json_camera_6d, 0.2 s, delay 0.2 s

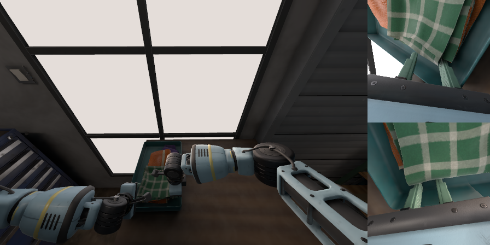R -36 324 577, -1 79 61, -7 -61 79, 29. L -212 315 560, -1 24 97, 0 97 -24, 46. Base. Head 0 38. Camera 633, 0 -79 -61
{"right": {"position": [-0.036, 0.324, 0.577], "rotation": [-0.997, 0.037, -0.061, -0.071, -0.606, 0.793], "gripper": 0.029}, "left": {"position": [-0.212, 0.315, 0.560], "rotation": [1.000, 0.003, 0.005, -0.002, 0.972, -0.237], "gripper": 0.046}, "base": [0.000, 0.000, 0.000], "head": [0.002, 0.662]}

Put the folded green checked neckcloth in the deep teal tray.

{"right": {"position": [-0.036, 0.324, 0.577], "rotation": [-0.997, 0.036, -0.061, -0.070, -0.606, 0.792], "gripper": 0.029}, "left": {"position": [-0.211, 0.313, 0.553], "rotation": [1.000, 0.005, 0.002, -0.005, 0.972, -0.237], "gripper": 0.028}, "base": [0.000, 0.000, 0.000], "head": [0.002, 0.662]}
